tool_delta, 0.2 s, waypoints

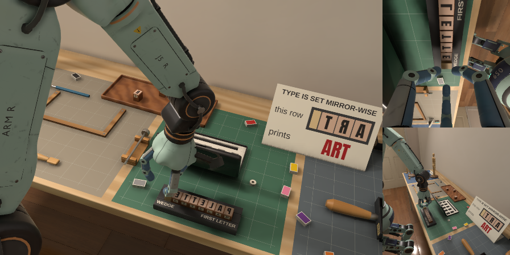R -10 630 556, -13 99 4, -75 -7 -66, 35, tips 0 -20 146, 17 11 147, -31 18 147. Base. Camera 694, 5 64 76, 100 -7 0

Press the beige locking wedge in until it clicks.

R507496465500500500528t500480501i518510500m486508500
